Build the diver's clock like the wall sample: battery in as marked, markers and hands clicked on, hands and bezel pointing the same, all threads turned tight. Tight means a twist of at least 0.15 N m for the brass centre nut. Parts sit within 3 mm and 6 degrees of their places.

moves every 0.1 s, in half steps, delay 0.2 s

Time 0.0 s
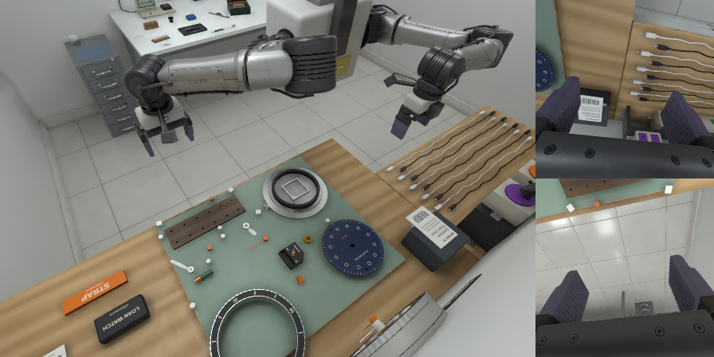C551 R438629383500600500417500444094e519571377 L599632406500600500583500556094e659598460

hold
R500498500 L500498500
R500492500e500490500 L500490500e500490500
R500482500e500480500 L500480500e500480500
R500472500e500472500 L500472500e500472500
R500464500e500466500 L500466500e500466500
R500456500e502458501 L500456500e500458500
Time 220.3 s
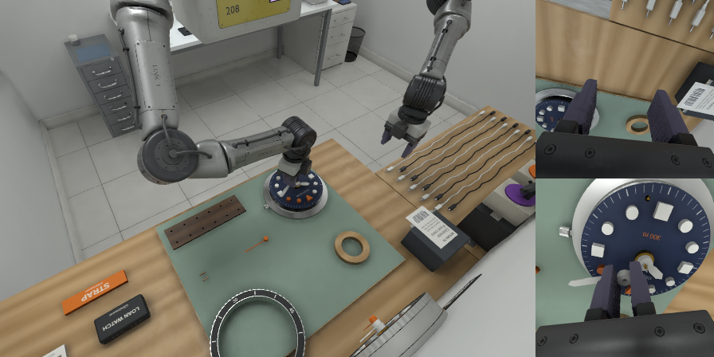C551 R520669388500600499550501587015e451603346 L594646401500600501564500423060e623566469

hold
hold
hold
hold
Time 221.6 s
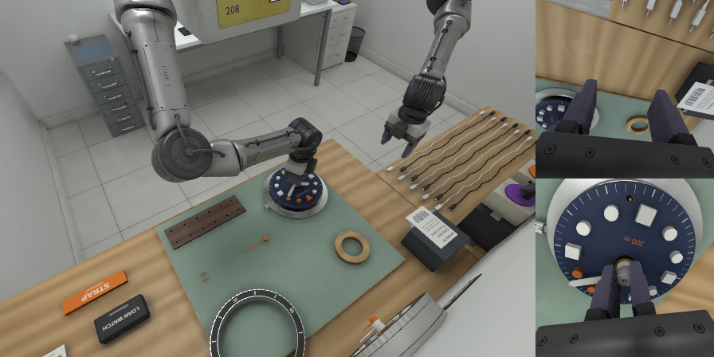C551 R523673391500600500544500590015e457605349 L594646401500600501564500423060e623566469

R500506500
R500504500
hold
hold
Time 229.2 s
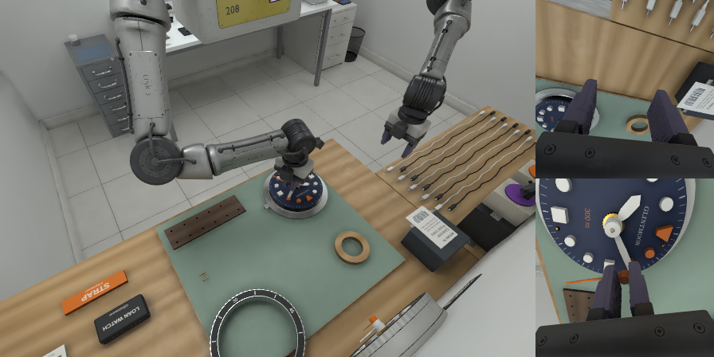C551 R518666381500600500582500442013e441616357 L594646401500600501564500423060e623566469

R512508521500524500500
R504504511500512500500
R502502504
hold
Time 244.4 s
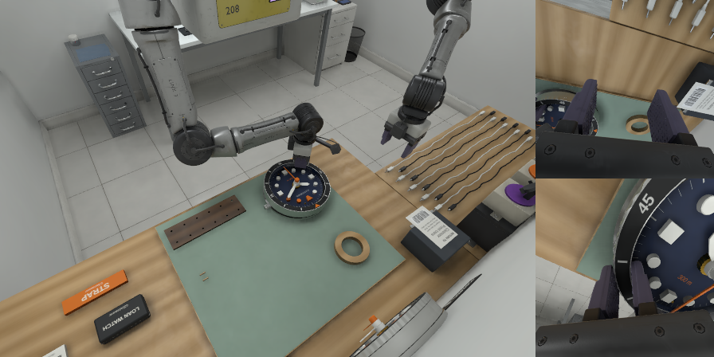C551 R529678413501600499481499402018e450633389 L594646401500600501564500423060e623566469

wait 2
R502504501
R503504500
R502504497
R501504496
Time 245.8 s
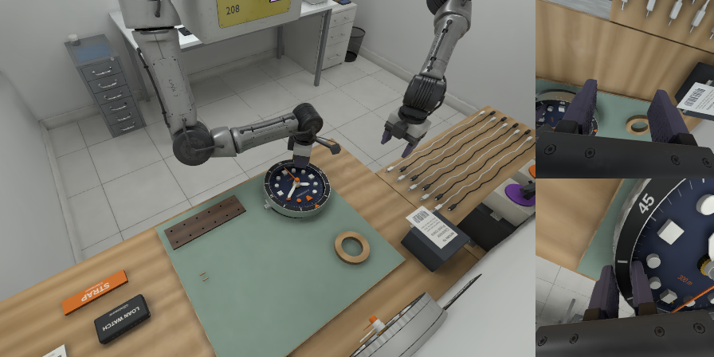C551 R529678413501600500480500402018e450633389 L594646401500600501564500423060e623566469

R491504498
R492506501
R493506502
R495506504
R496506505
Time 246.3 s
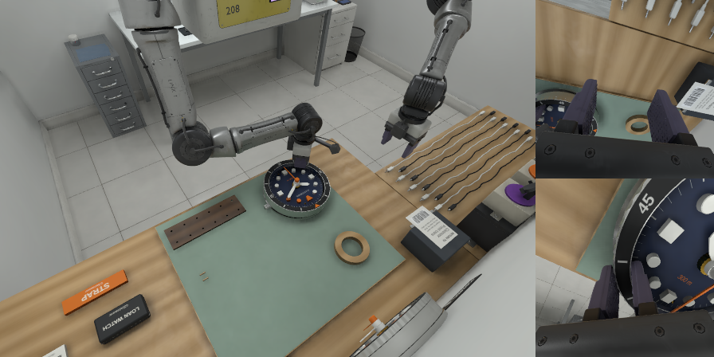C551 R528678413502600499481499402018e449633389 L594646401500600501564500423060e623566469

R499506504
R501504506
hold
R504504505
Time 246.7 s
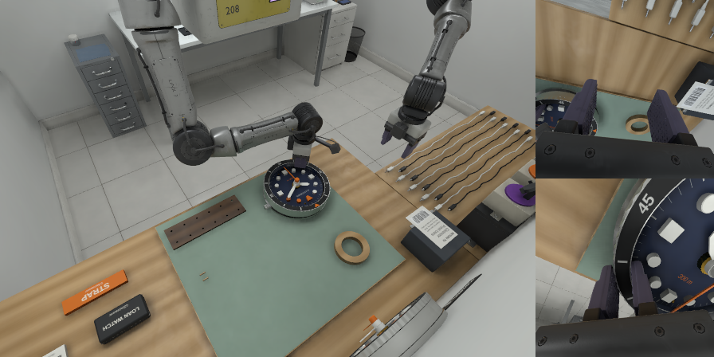C551 R528678413501600498480499402018e450633389 L594646401500600501564500423060e623566469

hold
R501500498
hold
R500502497499502502500
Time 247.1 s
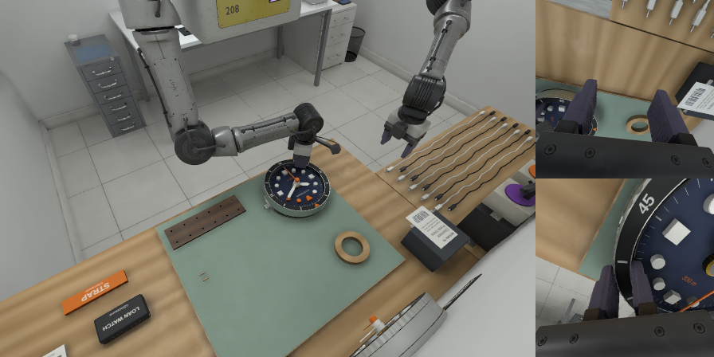C551 R529678414500600499480499402018e451633390 L594646401500600501564500423060e623566469

R498502499
R498504499
R498504499
R498504499
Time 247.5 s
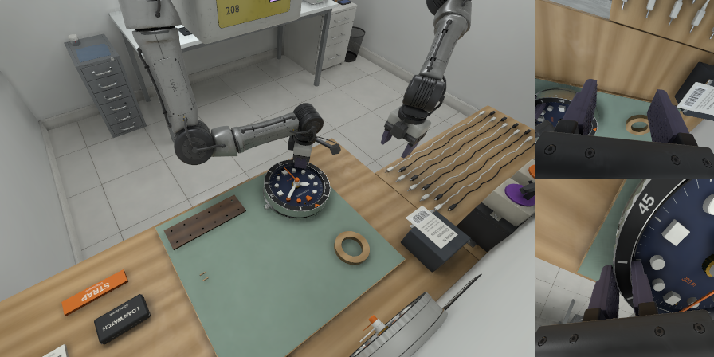C551 R529679414500600499480499402018e451633390 L594646401500600501564500423060e623566469

R498506499499500502500
hold
R500506497497500500500
hold
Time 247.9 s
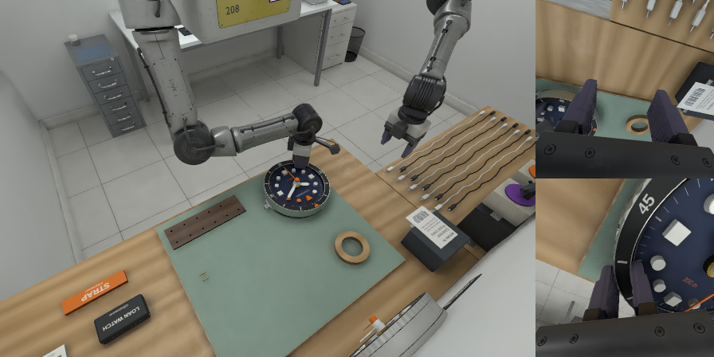C551 R529679414502600498480498402018e450633390 L594646401500600501564500423060e623566469

R501504498497500500500
R500504500
R500498500
hold
hold
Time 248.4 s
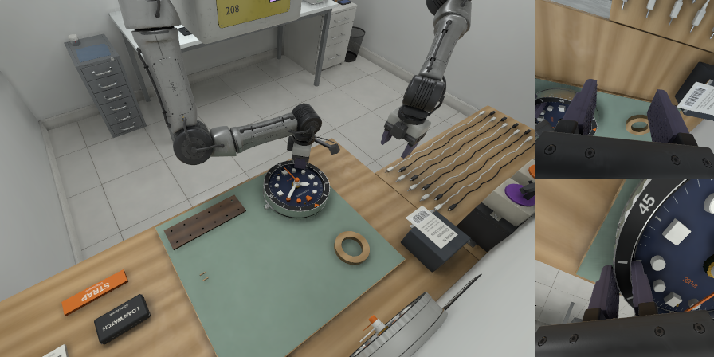C551 R529679414502600497480498402018e450633390 L594646401500600501564500423060e623566469

hold
hold
R501500498500500500510
R501500498500500500506
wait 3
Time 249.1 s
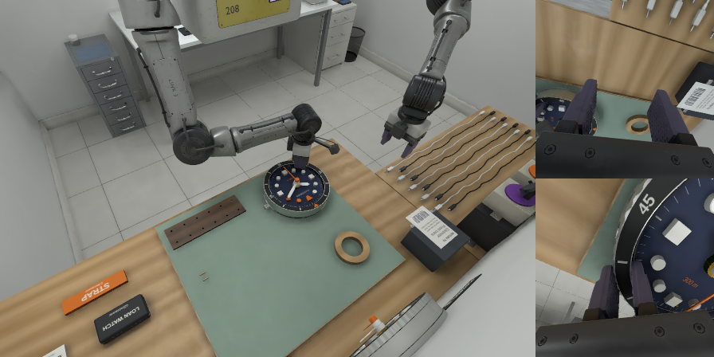C551 R529679414502600498480498402018e450633390 L594646401500600501564500423060e623566469

hold
hold
hold
hold
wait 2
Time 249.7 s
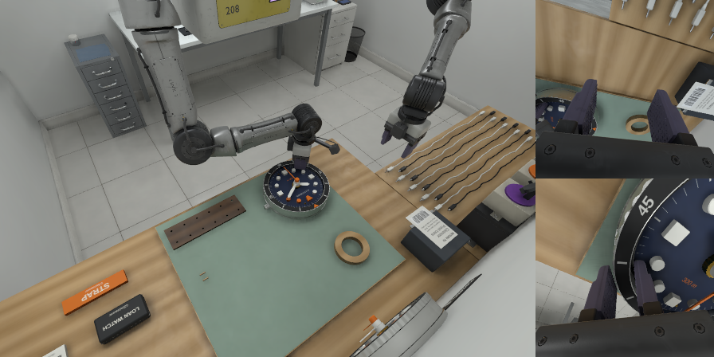C551 R529679414502600497480498402024e450633390 L594646401500600501564500423060e623566469

R500500503
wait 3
R500484500
R498466499500500500540
R492450494500500500540
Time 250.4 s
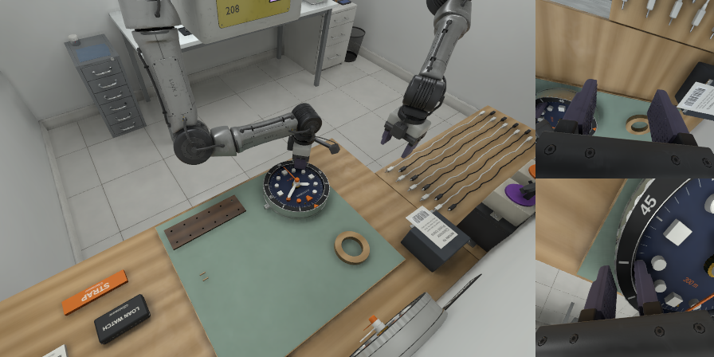C551 R529679414502600497480498402024e450633390 L594646401500600501564500423060e623566469

R482440487502500501540
R462434471502500501540
R442432457502500501540
R427430448503500502540
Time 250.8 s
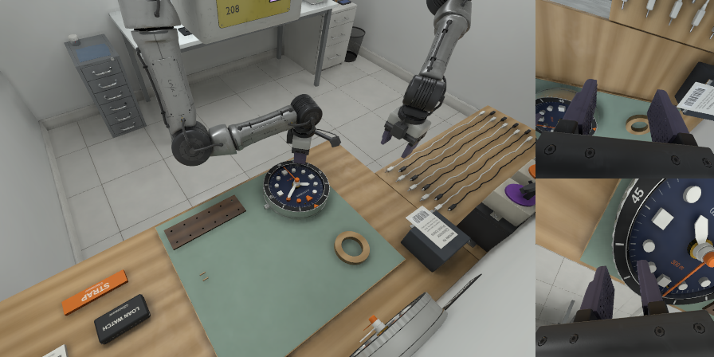C551 R527669413502600498480498402034e449632388 L594646401500600501564500423060e623566469

R424430445503500502538e438480446
R428434446e447464423
R436440452500500503500e458448406
R450456463e471448418
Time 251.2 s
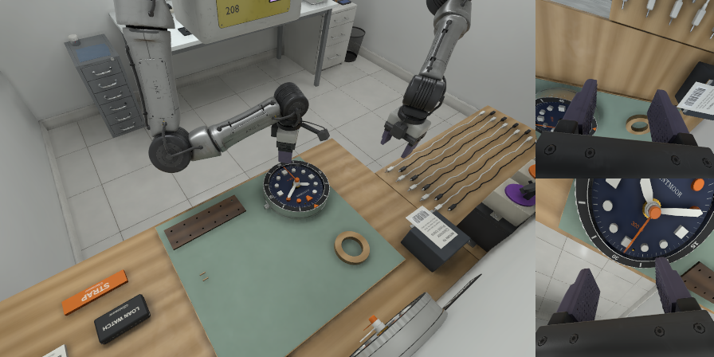C551 R513654403501600500480500402070e438630379 L594646401500600501564500423060e623566469

R468470476e480460443
R483486490e490478470
R494496498502500501500e498492489
hold
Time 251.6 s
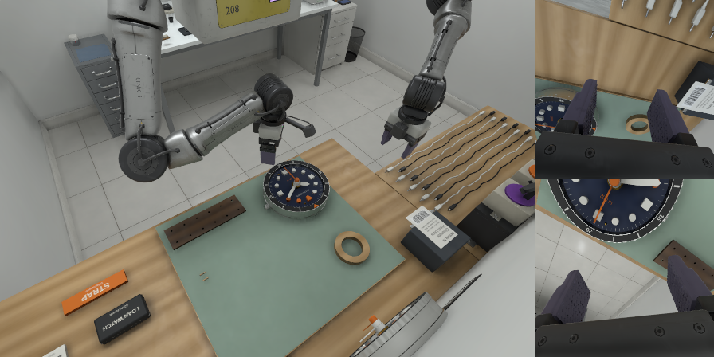C551 R502644395501600500480500402090e431620362 L594646401500600500564500423060e623566469

hold
R501500498
hold
hold
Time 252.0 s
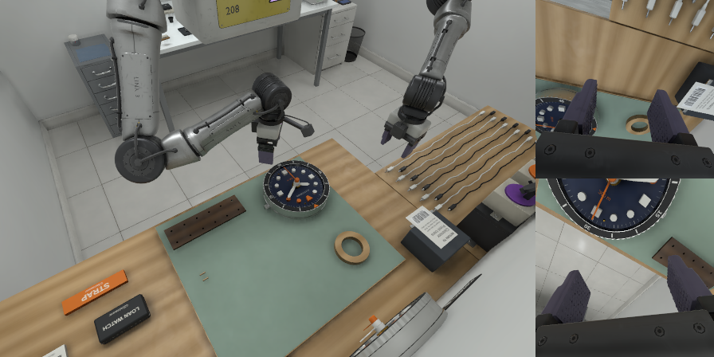C551 R502644395500600500480500402090e430619361 L594646401500600501564500423060e623566469

hold
hold
hold
hold
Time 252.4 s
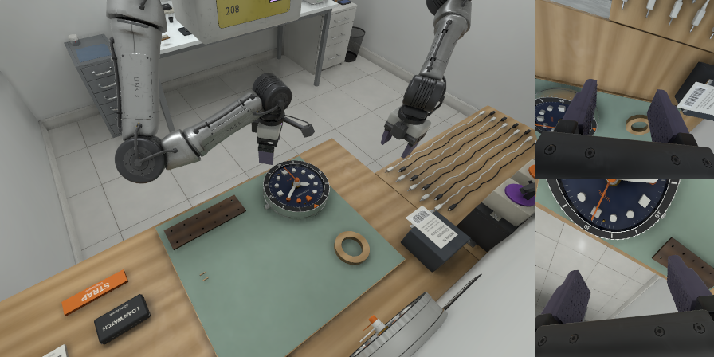C551 R502644395500600500480500402090e430619361 L594646401500600501564500423060e623566469

hold
hold
hold
hold
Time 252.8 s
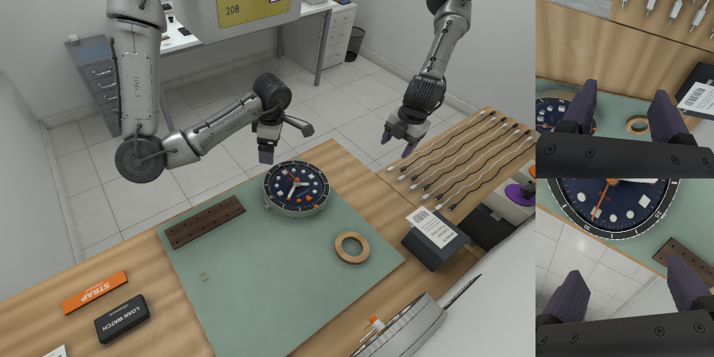C551 R502644395500600500480500402090e430619361 L594646401500600501564500423060e623566469

done
